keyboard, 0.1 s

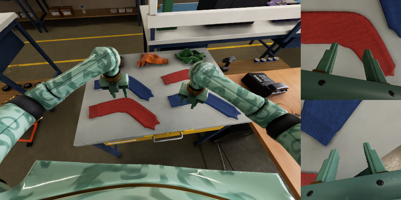R 183 494 291, 1 100 -1, 92 -1 -38, 46. L -149 460 326, 0 100 -1, 100 0 7, 46. Base. Head 3 57. Camera 1367, 0 84 54, 100 0 0

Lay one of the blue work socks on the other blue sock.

R> a17 r3 w9 e1 L> a14 r1 w13 q1
